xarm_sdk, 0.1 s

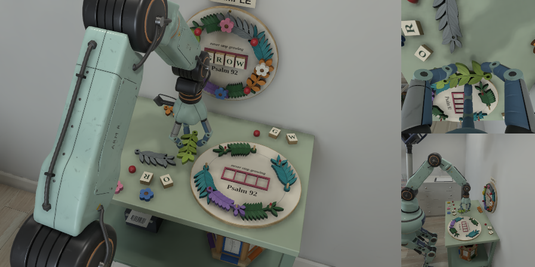R 473 -36 75, 0 0 -100, 86 -51 1, 49, tips 0 -31 146, 31 18 146, -26 15 146. Base. Camera -280 -272 812, 72 19 -67, 29 -96 4
arm.set_servo_cartesian([472.9, -36.5, 75.2, 179.7, 0.0, 59.4])
arm.set_gripper_position(291)
arm.move_thumb(0.0, -31.4, 145.8)
arm.move_index(31.4, 17.6, 146.2)
arm.move_middle(-25.6, 15.0, 145.8)
base.move(0.0, 0.0, 0.0)

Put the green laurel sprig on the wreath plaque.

arm.set_servo_cartesian([477.7, -64.5, 73.6, 179.8, 0.5, 50.5])
arm.set_gripper_position(202)
arm.move_thumb(0.0, -24.4, 143.8)
arm.move_index(20.1, 10.9, 143.1)
arm.move_middle(-16.0, 11.0, 142.8)
base.move(-0.1, 0.0, 0.0)
